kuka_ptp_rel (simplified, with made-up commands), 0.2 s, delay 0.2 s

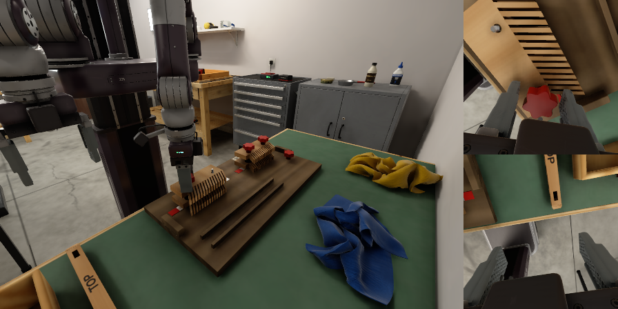R joints 26 19 31 123 2 7 -27, 301 -305 206, 1 0 -100, -1 -100 0, 94. L joints -42 53 30 76 0 23 89, 374 -89 89, -1 1 -100, 73 -68 -2, 52. Torso joints 826. Base. Camera 755 -355 395, -58 68 -46, 76 64 -1

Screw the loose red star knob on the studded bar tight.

L: PTP_REL {A1 -0.01, A2 -0.21, A3 0.31, A4 0.01, A5 0.01, A6 -0.22, A7 18.54}
L: GRIP(12.4)
